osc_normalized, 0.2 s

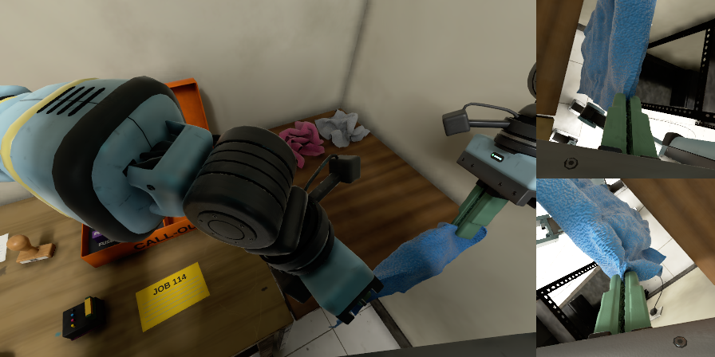R 338 -305 1003, -29 23 -93, 92 -19 -34, 2. L 271 -122 1002, -18 -58 -79, -86 -30 42, 2. Base. Head -6 49. Camera 191 -8 1308, 66 -7 -75, -10 -100 0

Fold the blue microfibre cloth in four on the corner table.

[-0.013, -0.006, -0.166, 0.000, 0.000, 0.000, 0.94, -0.006, -0.001, -0.162, -0.006, 0.008, 0.000, 0.94, 0.000, 0.000, 0.000, 0.000, 0.000]
